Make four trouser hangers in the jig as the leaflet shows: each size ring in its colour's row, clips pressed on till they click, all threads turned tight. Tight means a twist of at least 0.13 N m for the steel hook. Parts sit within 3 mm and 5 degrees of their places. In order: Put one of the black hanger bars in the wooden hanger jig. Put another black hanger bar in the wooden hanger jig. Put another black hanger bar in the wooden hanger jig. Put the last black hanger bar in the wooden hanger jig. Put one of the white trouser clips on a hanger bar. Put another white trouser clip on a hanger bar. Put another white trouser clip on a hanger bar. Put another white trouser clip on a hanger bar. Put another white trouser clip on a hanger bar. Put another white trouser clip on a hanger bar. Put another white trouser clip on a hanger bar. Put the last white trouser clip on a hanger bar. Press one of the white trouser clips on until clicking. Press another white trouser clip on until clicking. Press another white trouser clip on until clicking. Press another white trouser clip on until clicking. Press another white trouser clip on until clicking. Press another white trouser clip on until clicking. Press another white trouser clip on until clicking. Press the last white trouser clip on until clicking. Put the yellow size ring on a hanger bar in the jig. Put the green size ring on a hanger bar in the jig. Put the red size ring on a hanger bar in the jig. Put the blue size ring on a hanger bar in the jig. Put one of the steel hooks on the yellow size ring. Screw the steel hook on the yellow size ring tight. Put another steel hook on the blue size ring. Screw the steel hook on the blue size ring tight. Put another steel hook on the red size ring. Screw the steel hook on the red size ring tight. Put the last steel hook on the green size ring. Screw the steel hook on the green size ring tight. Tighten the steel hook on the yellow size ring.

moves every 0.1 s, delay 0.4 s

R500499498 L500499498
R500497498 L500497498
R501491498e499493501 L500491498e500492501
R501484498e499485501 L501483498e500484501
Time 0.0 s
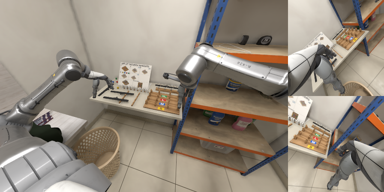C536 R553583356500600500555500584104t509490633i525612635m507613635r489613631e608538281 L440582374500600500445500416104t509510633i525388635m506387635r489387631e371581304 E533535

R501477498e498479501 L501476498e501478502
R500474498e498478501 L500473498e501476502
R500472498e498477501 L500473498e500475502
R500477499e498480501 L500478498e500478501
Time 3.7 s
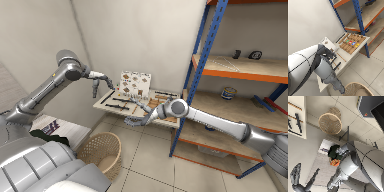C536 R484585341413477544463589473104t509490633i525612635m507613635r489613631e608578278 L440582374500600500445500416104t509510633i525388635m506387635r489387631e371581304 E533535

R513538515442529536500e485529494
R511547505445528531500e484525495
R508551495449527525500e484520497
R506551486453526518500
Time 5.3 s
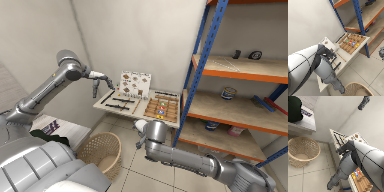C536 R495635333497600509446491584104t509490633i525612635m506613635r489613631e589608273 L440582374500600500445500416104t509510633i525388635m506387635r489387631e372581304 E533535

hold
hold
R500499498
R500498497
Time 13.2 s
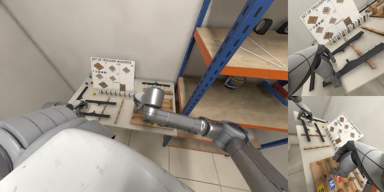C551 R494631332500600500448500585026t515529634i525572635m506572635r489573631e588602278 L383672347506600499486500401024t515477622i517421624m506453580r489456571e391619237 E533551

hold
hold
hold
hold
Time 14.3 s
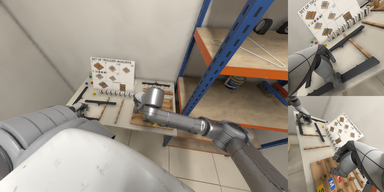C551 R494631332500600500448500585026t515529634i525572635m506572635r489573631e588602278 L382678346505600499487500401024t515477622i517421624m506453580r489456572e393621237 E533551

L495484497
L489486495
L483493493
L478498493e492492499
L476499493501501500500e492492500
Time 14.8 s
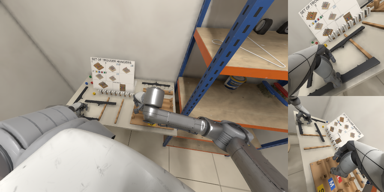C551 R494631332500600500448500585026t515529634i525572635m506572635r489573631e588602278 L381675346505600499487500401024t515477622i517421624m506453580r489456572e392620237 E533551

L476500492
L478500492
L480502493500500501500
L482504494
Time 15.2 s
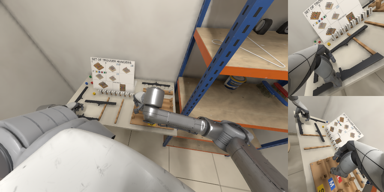C551 R494631332500600500448500585026t515529634i525572635m506572635r489573631e588602278 L374673344505600499487500401024t515477622i517421624m506453580r489456572e389616236 E533551

L487509495
L493513496
L498509498
L500503499
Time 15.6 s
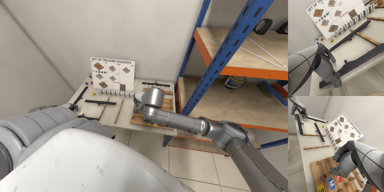C551 R494631332500600500448500585026t515529634i525572635m506572635r489573631e588602278 L365674342504600500486500401024t515477622i517421624m506453580r489456572e385613235 E533551

hold
hold
L501498499500501500500
hold
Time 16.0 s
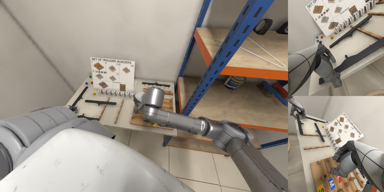C551 R495631332500600500448500585026t515529634i525572635m506572635r489573631e588602278 L362678341504600500486500401024t515477622i517421624m506453580r489456572e385613236 E533551

L500499499
L500500498
L500505498
L500511499
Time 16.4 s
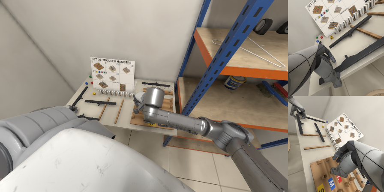C551 R494631332500600500448500585026t515529634i525572635m506572635r489573631e588602278 L362678341504600500485500401024t515477622i517421624m506453580r489456572e385613236 E533551

L501513499
L501511499
L500507498
L500503498
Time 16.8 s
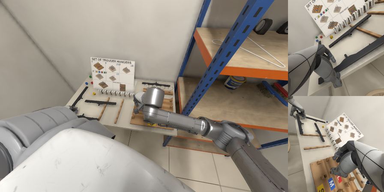C551 R494631332500600500448500585026t515529634i525572635m506572635r489573631e588602278 L362680341504600500485500401024t515477622i517421624m506453580r489456572e385613236 E533551

hold
L501500499
Li500500499
hold
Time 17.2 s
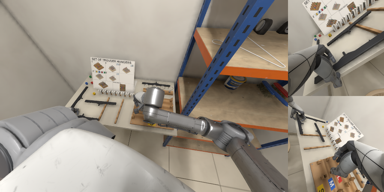C551 R494631332500600500448500585026t515529634i525572635m506572635r489573631e588602278 L362685340504600499485500401024t515477622i517421624m506453580r489456572e386615238 E533551

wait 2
R491498495502494503500 Lt500499500i500501500
R481497491505488506500 L500499498500501501500t501495501i500504501
R471497488508482509500
R465497486510477512500 L500499499500499500500t501495500i501504501
R461496485510475514500 L500499499500499500500t501495500i501505500
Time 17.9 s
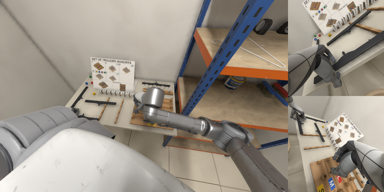C551 R494631332500600500448500585026t515529634i525572635m506572635r489573631e588602278 L362685341504600500485500401024t515477622i517421623m506453580r489456572e386615238 E533551

R461496485510475514500 L500499499500501500500t501495500i501505500
R463497486510476513500 L500500499500501500500t501495500i500505500
R467497487509479512500 L500499499500499500500t501495500i500505500
R475497490506484509500 L501499498500500500500t501494500i500505500
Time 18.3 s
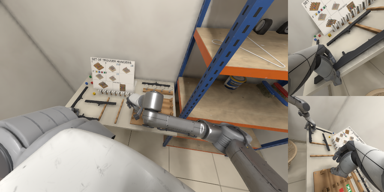C551 R482630328487599509429485569026t515529634i525572635m506572635r489573631e588604276 L362685341504600500485500401018t516472623i517425624m506453580r489456572e386615238 E533551

R483498493504489506500 Lt500499500i500501500
R492499496502494504500 L500500499500500500500t501490496i502510495m500500498r500500498
R498499498501498502500 L500500499500499500500t502481492i504519490m500500496r500500497
L500499499500500500500t503474488i505525486r500500497
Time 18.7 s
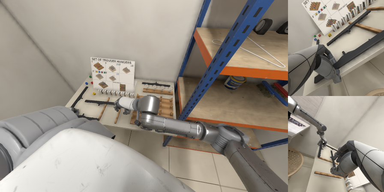C551 R466628323466593514415463538026t515529634i525572635m506572635r489573631e586605276 L362685341504600499485500401009t517467623i518430624m506453580r489456572e386615238 E533551

Lt502475489m500500497r500500497
Lt503475489i504524487m500500497r500500497
L501497498t503475490m500500497r500500497
L501485498500499500500t502475490m500500497r500500497
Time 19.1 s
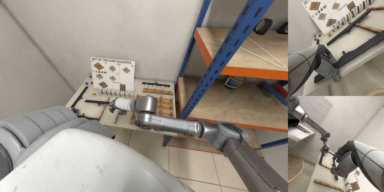C551 R461628321459590514414457528026t515529634i525572635m506572635r489573631e585603278 L362685341504600499485500401006t517464622i519432623m506453578r489456570e387615238 E533551

L501472499501500500500t502475490m500500497r500499497
L507466499502503498500t502475489m500500497r500499497
L515467498503506495500t502475489m500500497r500499497e492489493
L525473497505511491500t502475489m500499497e494491494
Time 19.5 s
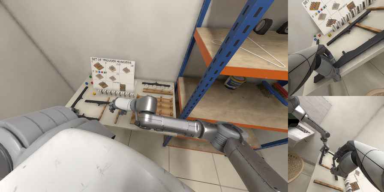C551 R461628321459590514414457528026t515529634i525572635m506572635r489573631e585603278 L362685341504600499484500401005t517463621i518432623m507453574r489456566e386615238 E533551

L535480497508517488500t502475490r500499498e496493496
L543483497510520486500t502475490e498497500
L547485497510522484500t502475490r500498499e501503504
L549485498510523483500t502475489
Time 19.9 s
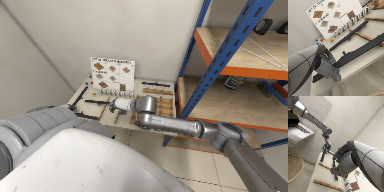C551 R461628321459590514414457528026t515529634i525572635m506572635r489573631e585603278 L365672341507600502481503402005t517463621i518432623m507453570r489455562e383610234 E533551

L549485498511523483500t502475489
L549485498511523483500t502475489
L549485498510523482500t502475489
L550485498510523482500t502475489
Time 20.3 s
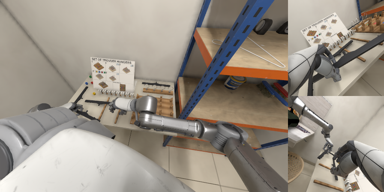C551 R461628322459590514414457528026t515529634i525572635m506572635r489573631e585603278 L383665340526596509457520412006t517463622i518432623m507452568r489454560e383609233 E533551

L550485499510523483500t502475489
L550485499511524483500t502475489
L550486499511524483500t502475490
L550486500510523483500t502475490
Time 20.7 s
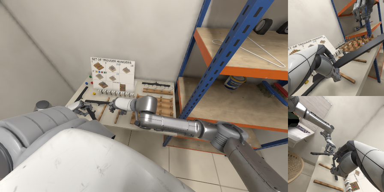C551 R461628322459590514414457528026t515529634i525572635m506572635r489573631e585603278 L405658340551585510439545435006t517463621i518432623m507452568r489453560e386614238 E533551

L551485500510523483500t502475489
L551485500510523484500t502475489
R500499498 L550486500510523484500t502475489
L544488500509520486500t502475489
